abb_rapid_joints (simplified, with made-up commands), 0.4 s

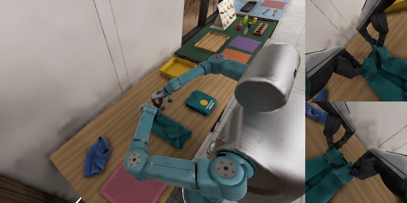R joints 85 27 -96 91 49 -53 62, 566 -52 906, -2 9 -100, 95 31 1, 0, tips 16 36 125, 22 50 126, 5 49 125. L joints 76 27 -84 91 45 -59 55, 566 56 905, -2 -9 -100, -95 31 -1, 1, tips 17 -35 125, 22 -51 126, 5 -50 126. Torso joints 318. Base. Camera 123 459 1719, 45 -48 -75, -78 -62 -7
T_ROB_R: MoveAbsJ [85.0,26.9,-96.1,90.8,49.1,-52.6,62.1], v10, fine, tool0;
T_ROB_R: g_MoveTo 0.0;
T_ROB_R: Set_thumb [16.0,36.1,124.9];
T_ROB_R: Set_index [21.8,50.1,125.6];
T_ROB_R: Set_middle [4.8,48.9,124.8];
T_ROB_L: MoveAbsJ [75.9,27.5,-83.5,91.0,45.2,-58.6,54.7], v10, fine, tool0;
T_ROB_L: g_MoveTo 0.6;
T_ROB_L: Set_thumb [16.8,-34.8,125.0];
T_ROB_L: Set_index [22.2,-50.7,125.8];
T_ROB_L: Set_middle [5.4,-50.3,125.8];
Set_torso [318.3];
Set_base [0.0,0.0,0.0];

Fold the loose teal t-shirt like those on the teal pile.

T_ROB_R: MoveAbsJ [85.2,27.6,-95.9,93.0,48.8,-53.8,63.0], v30, fine, tool0;
T_ROB_R: Set_thumb [18.7,66.9,111.1];
T_ROB_R: Set_index [18.8,30.0,115.5];
T_ROB_R: Set_middle [4.9,41.1,120.2];
T_ROB_L: MoveAbsJ [75.8,28.2,-83.3,93.1,45.0,-59.8,55.6], v30, fine, tool0;
T_ROB_L: g_MoveTo 0.0;
T_ROB_L: Set_thumb [18.5,-66.1,111.3];
T_ROB_L: Set_index [18.7,-30.5,116.0];
T_ROB_L: Set_middle [4.9,-40.0,120.0];
Set_base [-0.1,0.0,0.0];
